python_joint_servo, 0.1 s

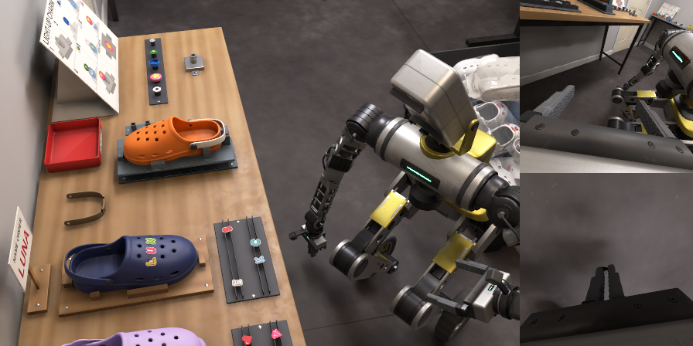R joints -18 26 -28 40 -131 17 3, 51 -374 60, 0 0 -100, -25 -97 0, 9. L joints 16 57 18 119 -50 92 -38, 318 227 777, 3 -90 -43, -100 -5 5, 110. Torso joints 57. Base. Camera 1101 458 1830, -48 -52 -71, -73 69 -1
right.servo_j([-0.313, 0.457, -0.497, 0.706, -2.291, 0.303, 0.049])
right.gripper.move(0.009)
left.servo_j([0.286, 1.003, 0.313, 2.082, -0.876, 1.610, -0.656])
left.gripper.move(0.110)
torso.move(0.057)
base.move(0.000, 0.000, 0.000)

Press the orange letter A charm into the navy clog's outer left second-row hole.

right.servo_j([-0.310, 0.457, -0.502, 0.698, -2.276, 0.299, 0.038])
right.gripper.move(0.006)
left.servo_j([0.284, 1.004, 0.313, 2.082, -0.876, 1.608, -0.658])
torso.move(0.082)
